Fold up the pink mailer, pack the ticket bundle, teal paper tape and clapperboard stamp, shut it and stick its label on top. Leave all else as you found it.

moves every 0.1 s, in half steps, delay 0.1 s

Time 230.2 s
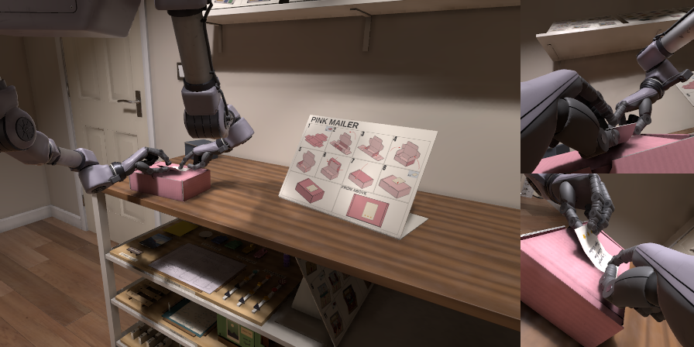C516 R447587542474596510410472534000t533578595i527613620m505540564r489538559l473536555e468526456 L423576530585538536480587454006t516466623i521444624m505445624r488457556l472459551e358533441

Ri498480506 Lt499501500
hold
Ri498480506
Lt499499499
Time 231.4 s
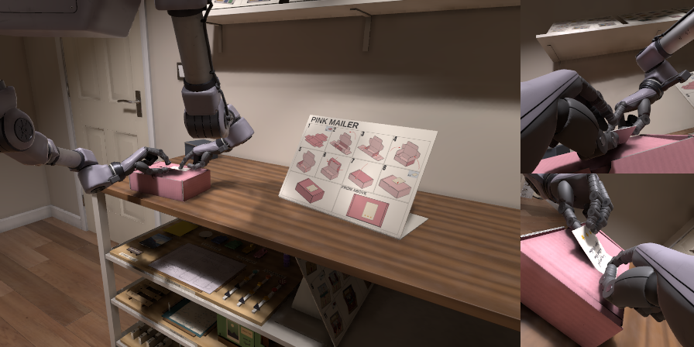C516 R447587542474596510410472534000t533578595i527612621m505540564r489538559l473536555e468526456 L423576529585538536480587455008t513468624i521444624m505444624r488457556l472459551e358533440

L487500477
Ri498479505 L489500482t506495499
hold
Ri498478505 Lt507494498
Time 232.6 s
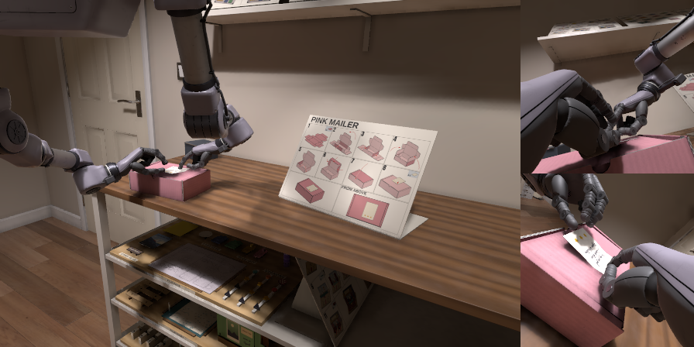C516 R446587542473596510410472534000t533578595i526610621m505540564r489538559l473536555e468526456 L421575526585538536480587454011t516466624i522440625m505441625r488458561l473462556e357533436

R505500491 L493496483500502500500i500499500r500501504l500500502
R501474484 L479490461498506499500m500499500r500501503
R492472468i498481504 L470480444498508499500l500500501
R478486451i499489501 L468470437500508500500
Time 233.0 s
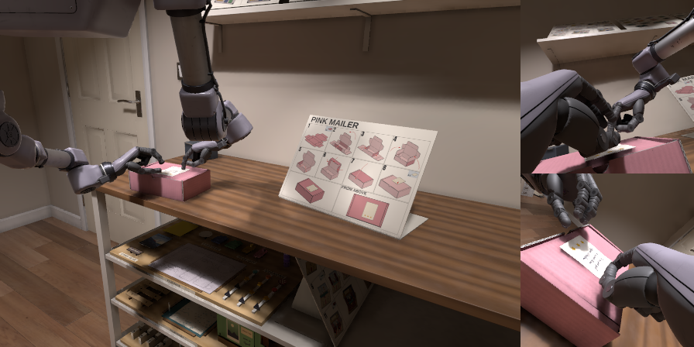C516 R447583540476597509410475535000t533578595i525592625m505540564r489538559l473536555e467527454 L418574520586538533479586454013t515467625i522439625m505439625r489460566l473462559e356534432

R480514460i501509499 L467458434
R489538482i502516497 L467452434
R499538496i502515497 L480462453
R499528497i501507498 L490484480
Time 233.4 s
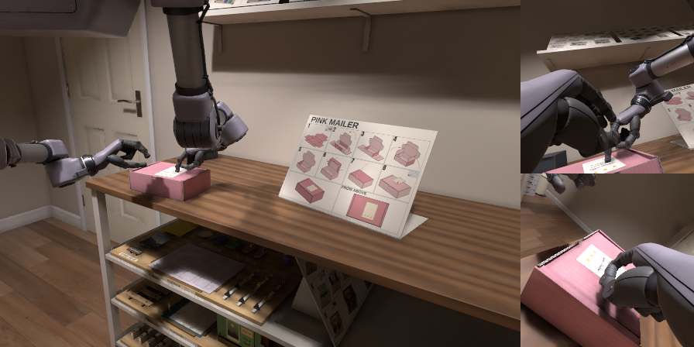C516 R444585534476597509410475535000t533578595i526605623m505540564r489538559l473536555e464530446 L411565507587539531477586455013t515467625i522439625m505439625r489460566l473462559e351533414

R497502495i500504499
R495476490
R484470473i500502500
R478482457i500499500
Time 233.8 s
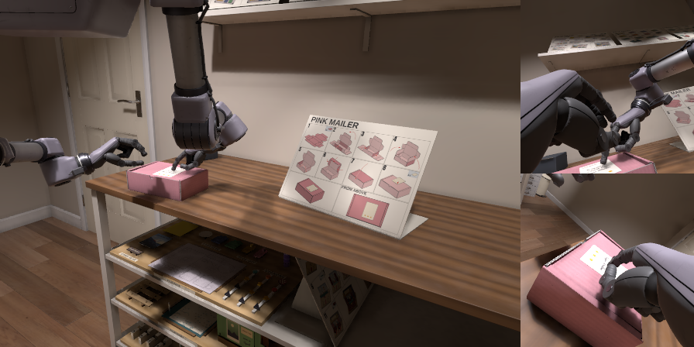C516 R443583532477597509410475535000t533578595i527612621m505540564r489538559l473536555e464531445 L410564505587538531478587455013t515467625i522439625m505439625r489460566l473462559e350532411

R480514460
R492540480
R499536497
R501516503i500499501
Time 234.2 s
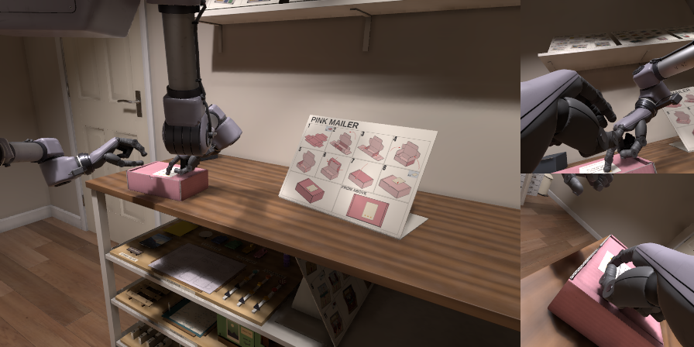C516 R440587526477597509409476535000t533578595i527612620m505540564r489538559l473536555e460532439 L410564505587538531478587455013t515467625i522439625m505439625r489460566l473462559e350532411

Ri500498501
R498510499
Ri500496502
hold
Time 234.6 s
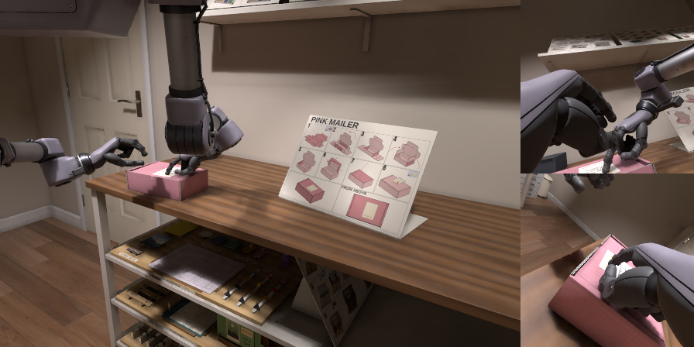C516 R440587526476597509410474534000t533578595i527615619m505540564r489538559l473536555e461532439 L411564506587538531478587455013t515467625i522439625m505439625r489460566l473462559e350532411

Ri500495502 Lt500501500
R498490499i499493503 Lt500504500i500496500m500496500
R501466498 Lt500508500i501493500m500493500
R512444489i499493503 Lt500510500i501490500m500490500
R531436477i500499500 Lt500511500i501489500m500489500
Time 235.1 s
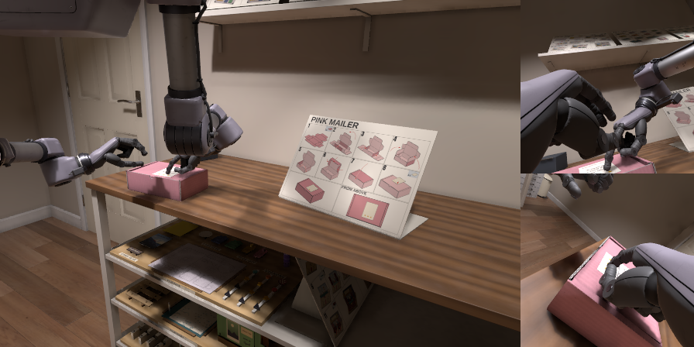C516 R440584526477597509410475535000t533578595i526609621m505540564r489538559l473536555e461532438 L410564506587538531478587455020t515471625i522436625m505435625r489460566l473462559e350532411

R551440460i500502499 Lt500511500i501489500m500489500
R565442450 Lt500511500i501489500m500489500
R571448446 Lt500511500i501489500m500489500
R571448446
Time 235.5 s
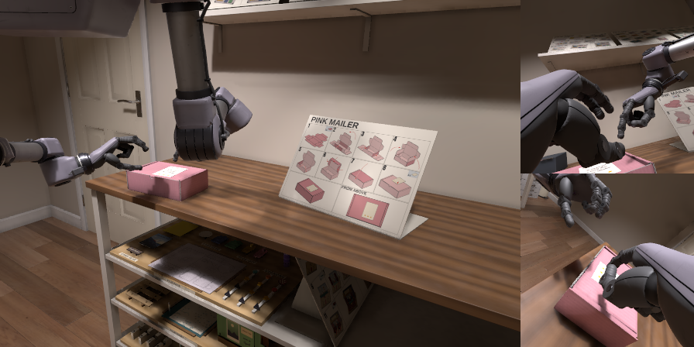C516 R449571518478597509409476535000t533578595i526609621m505540564r489538559l473536555e470533429 L410564505587538531478587455047t515484625i523422625m505422625r489460566l473462559e350532411

R551462460499500502500
R521484482 Li500499500
R501498498
hold
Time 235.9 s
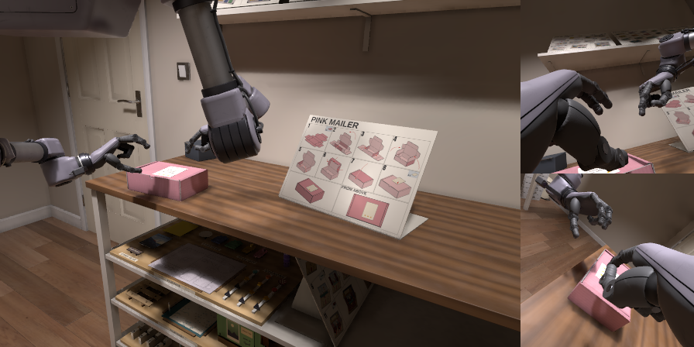C516 R460563510478597509410476535000t533578595i526610621m505540564r489538559l473536555e487530421 L411564505587538531478587455062t515492625i524414625m505414625r489460566l473462559e350532411

hold
hold
L500500500
L502500501
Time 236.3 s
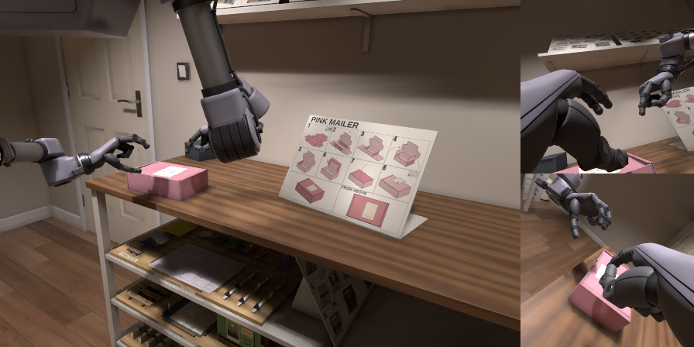C516 R460563510478597509410476535000t533578595i526610621m505540564r489538559l473536555e487530421 L410564505587538531478587455062t515492625i524414625m505414625r489460566l473462559e350532411

hold
hold
hold
hold
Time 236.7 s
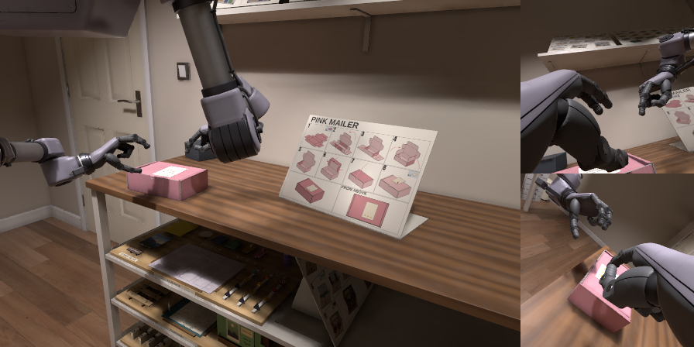C516 R460563510478597509410476535000t533578595i526610621m505540564r489538559l473536555e487530421 L411564506587538531478587455062t515492625i524414625m505414625r489460566l473462559e350532411

hold
hold
hold
hold
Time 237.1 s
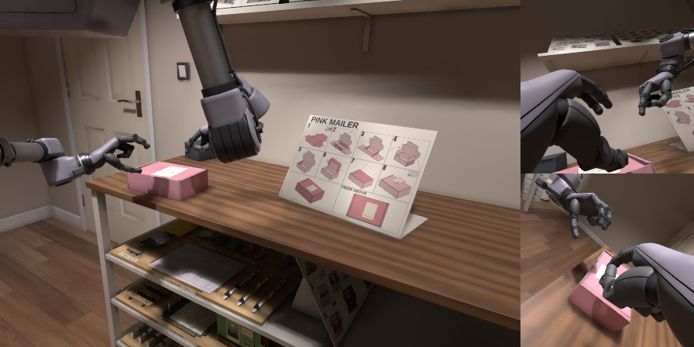C516 R460563510478597509410476535000t533578595i526610621m505540564r489538559l473536555e487530421 L411564506587538531478587455062t515492625i524414625m505414625r489460566l473462559e350532411

done
